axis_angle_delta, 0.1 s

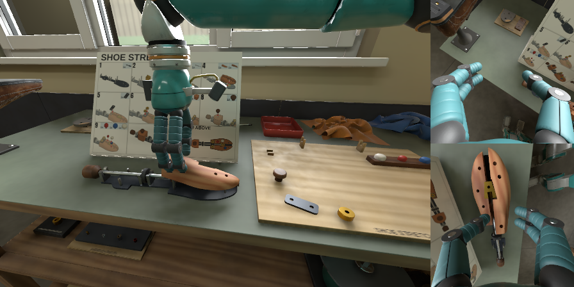R 467 20 90, -6 -1 -100, -97 25 6, 42, tips 0 -30 145, 12 29 146, -12 30 147. L 507 349 260, 60 16 -78, 26 -97 0, 69, tips 0 44 145, 12 -43 147, -12 -43 147. Base. Head -7 28. Camera 197 -11 254, 88 -11 -46, -12 -99 0

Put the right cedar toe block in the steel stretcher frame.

right position: 0.0 0.0 1.4; rotation: -0.21 0.98 0.05 0.1; gripper: 4.2; thumb: 0.0 0.0 0.0; index: 0.0 0.0 0.0; middle: 0.0 0.0 0.0
left position: 0.0 0.0 0.0; gripper: 7.0; index: 0.0 0.0 0.0; middle: 0.0 0.0 0.0
head: 0.1 0.0
